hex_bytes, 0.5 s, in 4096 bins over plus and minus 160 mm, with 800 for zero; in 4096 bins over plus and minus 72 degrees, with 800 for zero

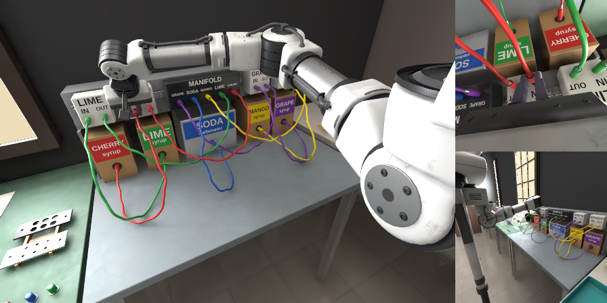R -308 237 630, -26 77 59, -91 0 -41, 14. Base. Camera 499, -3 54 84, 100 5 0

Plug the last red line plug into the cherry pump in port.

7747F9879800800800FF1800800800
